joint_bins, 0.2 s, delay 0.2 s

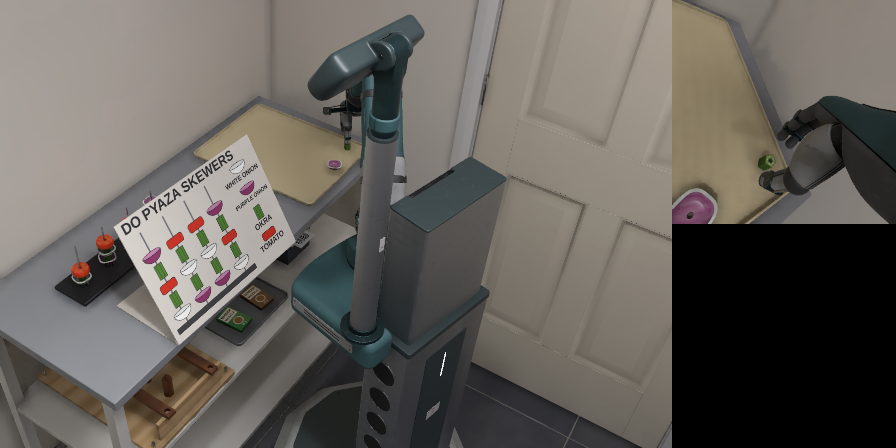R joints 40 33 106 4 0, 523 -368 63, 0 0 -100, 76 -64 0, 46, tips 15 16 125, 21 78 125, 4 77 125. Torso joints 567. Base. Camera -736 985 1345, 52 -55 -66, -70 -72 5

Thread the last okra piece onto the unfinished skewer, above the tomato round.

128 128 128 128 128 124 128 128 128 128 128 128 128 128 128 128 128 128 128
